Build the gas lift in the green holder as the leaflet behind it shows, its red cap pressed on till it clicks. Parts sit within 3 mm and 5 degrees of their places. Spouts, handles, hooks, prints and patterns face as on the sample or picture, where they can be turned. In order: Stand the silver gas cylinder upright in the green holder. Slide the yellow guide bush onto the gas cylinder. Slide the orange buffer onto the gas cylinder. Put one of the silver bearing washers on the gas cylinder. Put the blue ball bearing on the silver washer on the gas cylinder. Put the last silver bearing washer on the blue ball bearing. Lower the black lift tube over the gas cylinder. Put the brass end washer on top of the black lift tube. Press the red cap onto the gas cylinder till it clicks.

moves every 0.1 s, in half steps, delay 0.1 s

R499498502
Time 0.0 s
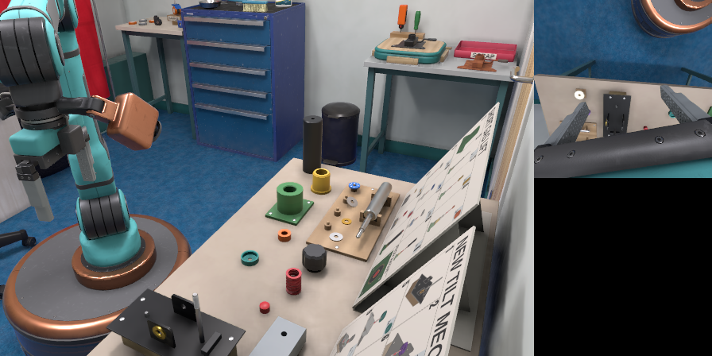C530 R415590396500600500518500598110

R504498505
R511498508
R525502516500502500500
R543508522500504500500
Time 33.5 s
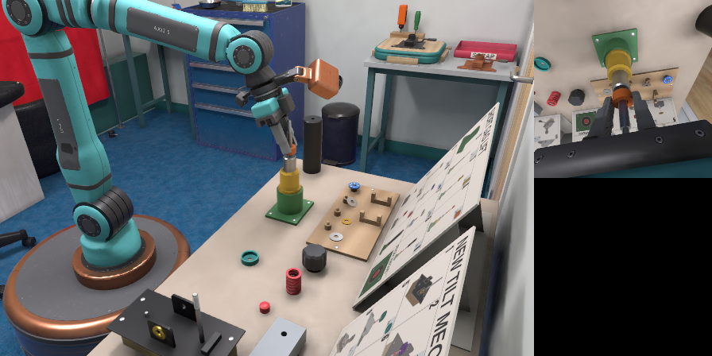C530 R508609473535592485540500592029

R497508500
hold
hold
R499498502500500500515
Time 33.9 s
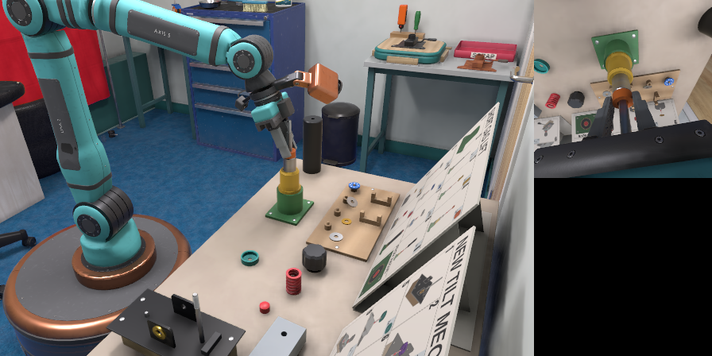C530 R508611473535592485540500592029

hold
hold
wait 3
R493492502
R486486505
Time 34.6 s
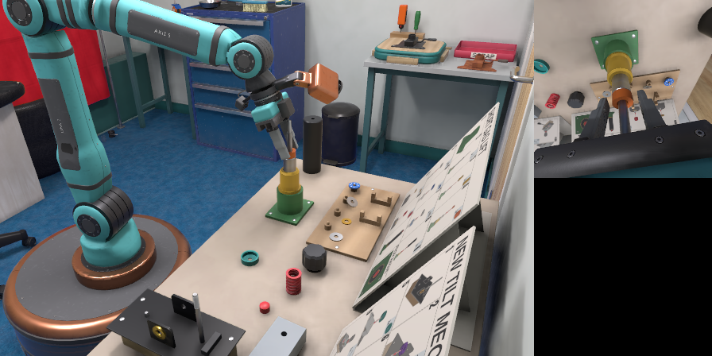C530 R508611473535592485540500592044

R473474512
R466468522
R469470545502502501500
R484482568502504504500
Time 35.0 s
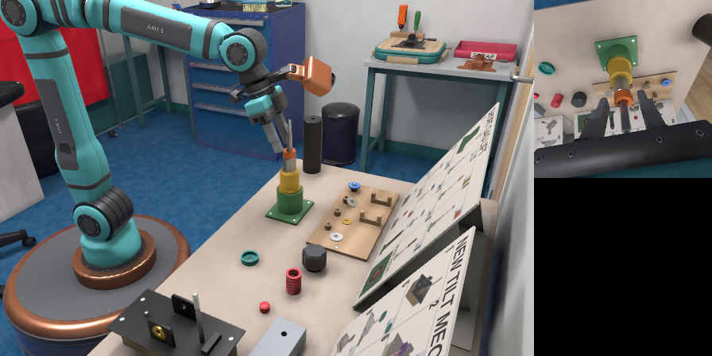C530 R503607476535592485540500592044

R521508583506506509500
R553530582509508512497
R583550559510510513500
R596558529510512513500
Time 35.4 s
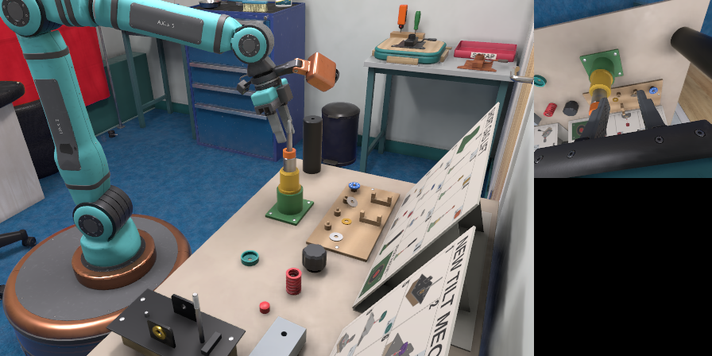C530 R510610491528595487545499589041

R601560498510512513500
R601562475513512512500
R595562459513510512500
R591562448512510511500
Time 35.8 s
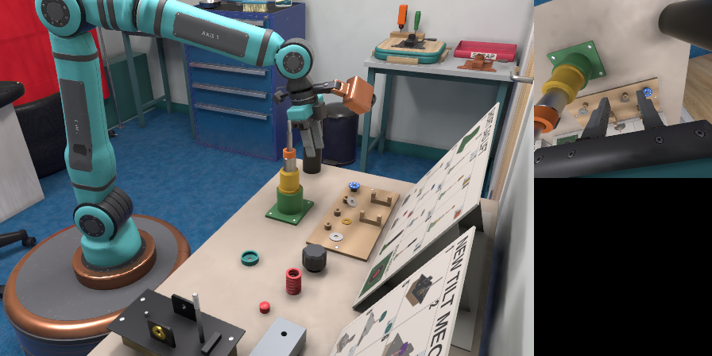C530 R527621489520598491551497586041

R582560444510510510500
R572560444510510510500
R554554451508508509500
R539548461508508506500
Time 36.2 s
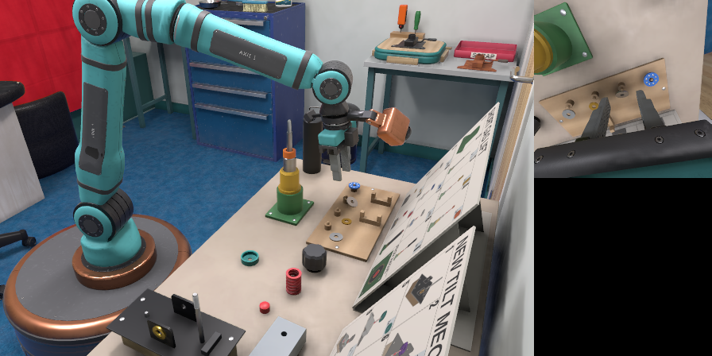C530 R542632479513599497556495583041

R521534478505506504500
R510524490
R502512497
R500504500500500500500
